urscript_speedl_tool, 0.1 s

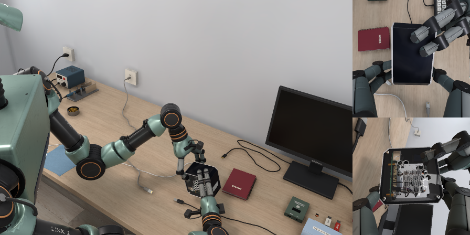R 143 792 812, -2 3 100, -28 -96 2, 101, tips 0 -60 145, 12 58 147, -12 58 147. L 102 773 855, 40 90 -16, -56 10 -82, 59, tips 0 39 141, 12 -37 137, -12 -37 140. Camera 915, 3 54 84, 100 -5 0

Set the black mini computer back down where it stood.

speedl(in_tool([0.000, 0.000, 0.000, 0.00, 0.00, 0.00]), a=5) # right
rq_move(42) # right
set_thumb([0.000, -0.012, -0.001]) # right
set_index([0.000, 0.015, 0.001]) # right
set_middle([0.000, 0.016, 0.001]) # right
speedl(in_tool([0.000, 0.000, 0.000, 0.00, 0.00, 0.00]), a=5) # left
rq_move(164) # left
set_thumb([0.000, 0.000, 0.000]) # left
set_index([0.000, 0.000, 0.000]) # left
set_middle([0.000, 0.000, 0.000]) # left
